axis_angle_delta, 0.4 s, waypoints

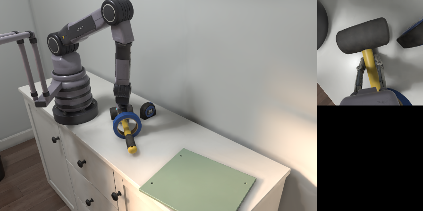R 239 -99 26, -12 39 -91, 96 29 0, 22. Camera 441 -1123 644, -4 88 -47, 100 3 -3

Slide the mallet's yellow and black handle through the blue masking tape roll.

position: 0.0 0.0 -0.6; rotation: 0.99 0.09 -0.11 0.2; gripper: 5.6
